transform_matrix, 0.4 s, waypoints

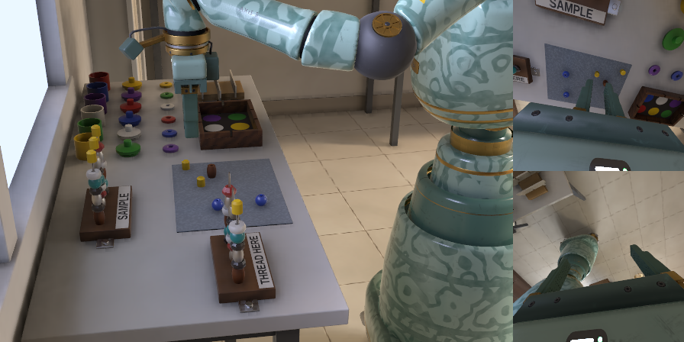R 334 -307 276, 0 0 -100, 0 -100 0, 110. L 582 329 106, 0 0 -100, 12 -99 0, 22. Camera 501 1329 520, -2 -90 -44, -100 2 -1
right matrix: 1.000 -0.002 0.000 0.334 -0.002 -1.000 0.000 -0.307 0.000 0.000 -1.000 0.276; gripper: 0.110
left matrix: 0.993 0.118 0.004 0.582 0.118 -0.993 0.004 0.329 0.004 -0.004 -1.000 0.106; gripper: 0.022

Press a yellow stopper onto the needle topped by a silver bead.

left matrix: 0.993 0.116 0.008 0.597 0.116 -0.993 0.002 0.271 0.008 -0.001 -1.000 0.048
